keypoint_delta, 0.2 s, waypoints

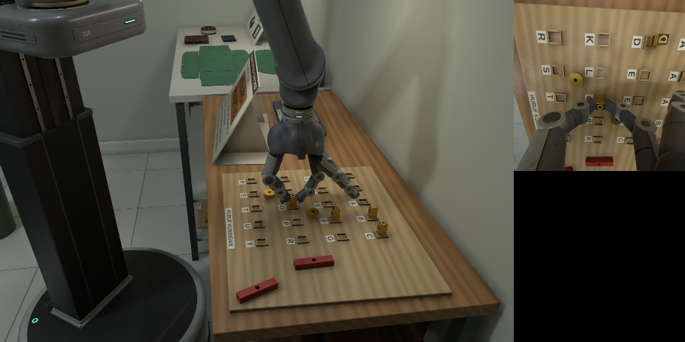R 78 506 728, 0 100 0, 100 0 10, 11, tips 0 -17 177, 30 122 160, 0 18 179, -30 125 157. Base. Camera 1372, 0 53 85, 100 0 0

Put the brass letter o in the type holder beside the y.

R500501500512499501489499499t500510495i500494505m500481492r500493506 B500500500
